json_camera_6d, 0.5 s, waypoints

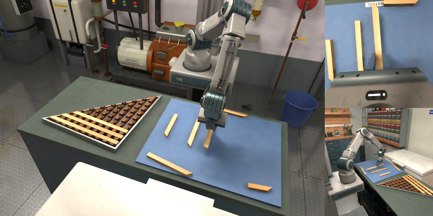R 213 83 1060, 13 46 88, 94 21 -25, 18. Base. Camera 791, 0 -77 -63
{"arm": {"position": [0.213, 0.083, 1.060], "rotation": [0.302, -0.860, 0.411, 0.944, 0.211, -0.253], "gripper": 0.018}, "base": [0.000, 0.000, 0.000]}

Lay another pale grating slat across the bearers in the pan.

{"arm": {"position": [0.046, 0.048, 1.069], "rotation": [-0.181, -0.883, 0.432, 0.973, -0.096, 0.212], "gripper": 0.000}, "base": [0.000, 0.000, 0.000]}
